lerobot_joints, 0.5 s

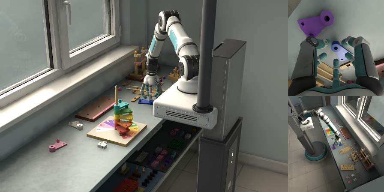R joints 45 60 83 0 37 -46, 484 -427 784, 0 0 -100, 100 1 0, 58, tips 0 -37 146, 35 -12 146, 22 30 147, -22 30 147, -36 -11 146. Torso joints 725. Base. Camera -567 1715 1865, 42 -81 -41, -89 -46 0
{"j1.pos": 45.2, "j2.pos": 59.9, "j3.pos": 82.8, "j4.pos": 0.2, "j5.pos": 37.3, "j6.pos": -46.1, "grip.pos": 37, "thumb_x.pos": 0.0, "thumb_y.pos": -37.0, "thumb_z.pos": 146.4, "index_x.pos": 35.5, "index_y.pos": -11.6, "index_z.pos": 146.4, "middle_x.pos": 21.6, "middle_y.pos": 30.1, "middle_z.pos": 147.0, "ring_x.pos": -21.7, "ring_y.pos": 30.0, "ring_z.pos": 146.9, "little_x.pos": -35.6, "little_y.pos": -11.3, "little_z.pos": 146.3, "t1.pos": 724.6, "forward.pos": 0.0, "left.pos": 0.0, "turn_left.pos": 0.0}

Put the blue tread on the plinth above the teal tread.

{"j1.pos": 45.1, "j2.pos": 63.8, "j3.pos": 80.5, "j4.pos": 0.2, "j5.pos": 35.7, "j6.pos": -46.2, "grip.pos": 13, "thumb_x.pos": 0.0, "thumb_y.pos": -17.5, "thumb_z.pos": 146.5, "index_x.pos": 16.9, "index_y.pos": -5.1, "index_z.pos": 146.7, "middle_x.pos": 9.5, "middle_y.pos": 13.3, "middle_z.pos": 146.5, "ring_x.pos": -9.5, "ring_y.pos": 13.6, "ring_z.pos": 146.3, "little_x.pos": -17.1, "little_y.pos": -5.9, "little_z.pos": 146.5, "t1.pos": 724.6, "forward.pos": 0.0, "left.pos": -0.2, "turn_left.pos": 0.0}
